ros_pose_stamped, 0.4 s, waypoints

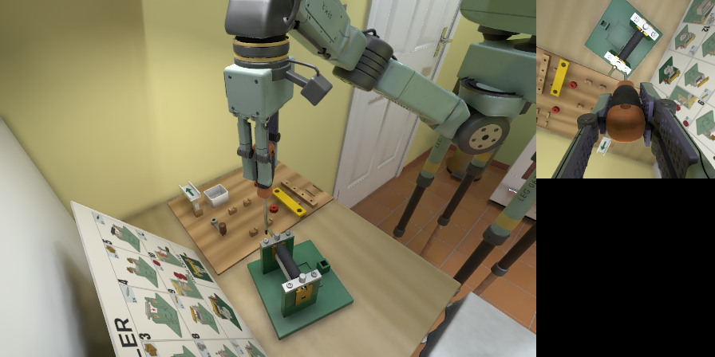R 808 105 306, 0 0 -100, 71 70 0, 31. Base. Camera 895 415 532, -22 -75 -62, -96 29 -1
pose: {position: {x: 0.8081, y: 0.1049, z: 0.3060}, orientation: {x: 0.387, y: 0.922, z: -0.001, w: 0.000}}
gripper: {position: 0.0310}
base: {forward: 0.0000, left: 0.0000, turn_left: 0.000}

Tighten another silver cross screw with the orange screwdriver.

pose: {position: {x: 0.8087, y: 0.1049, z: 0.2995}, orientation: {x: 0.382, y: 0.924, z: -0.001, w: 0.001}}
gripper: {position: 0.0002}
base: {forward: 0.0000, left: -0.0002, turn_left: 0.000}
